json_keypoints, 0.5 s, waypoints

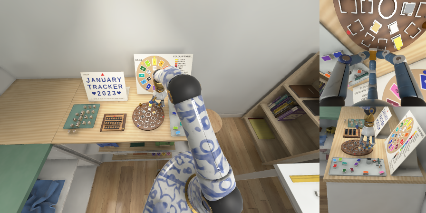R 466 369 58, -1 -1 -100, 67 74 -1, 17, tips 0 -17 146, 15 9 146, -13 7 145. Base. Camera 6 179 745, 52 22 -82, 39 -92 0
{"arm": {"points": [466.3, 371.2, 178.4, 453.2, 355.8, 58.7, 478.1, 383.2, 58.2], "thumb": [0.0, -17.1, 146.1], "index": [14.9, 9.3, 146.0], "middle": [-12.8, 7.3, 145.0]}, "base": [0.0, 0.0, 0.000]}

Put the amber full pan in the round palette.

{"arm": {"points": [457.5, 398.2, 165.5, 449.6, 389.8, 45.5, 465.3, 405.8, 45.4], "thumb": [0.0, -12.1, 144.1], "index": [11.0, 3.2, 143.0], "middle": [-10.8, 6.3, 144.1]}, "base": [0.1, 0.3, 0.000]}
